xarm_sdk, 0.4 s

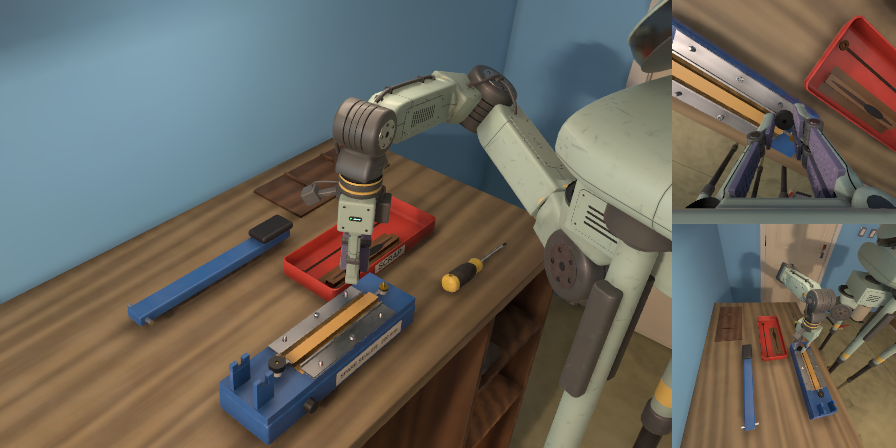R 454 274 120, 1 1 -100, 76 -64 0, 22. Base. Camera -232 771 793, 68 -46 -57, -53 -84 4
arm.set_servo_cartesian([453.8, 273.8, 120.3, -180.0, -0.6, 49.9])
arm.set_gripper_position(156)
base.move(0.0, 0.0, 0.0)

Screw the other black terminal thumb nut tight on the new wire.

arm.set_servo_cartesian([438.9, 231.8, 119.2, -180.0, 0.2, 88.9])
arm.set_gripper_position(1)
base.move(0.2, -0.1, 0.0)
